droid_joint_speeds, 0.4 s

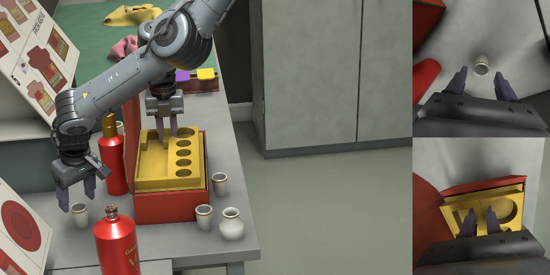R joints 20 8 -59 71 -56 -64 16, 325 -2 105, 0 0 -100, -100 -7 0, 23. L joints 33 21 -48 43 -44 -29 28, 522 239 77, 15 -14 -98, 70 71 0, 61. Torso joints 786. Base. Camera 109 1569 954, 7 -88 -48, -100 -4 -7

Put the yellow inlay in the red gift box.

[0.09, -0.08, -0.29, -0.43, 0.49, 0.33, -0.29, 0.82, 0.08, -0.16, -0.04, -0.39, 0.13, 0.15, -0.18, 0.35, 0.000, 0.000, 0.000, 0.000]
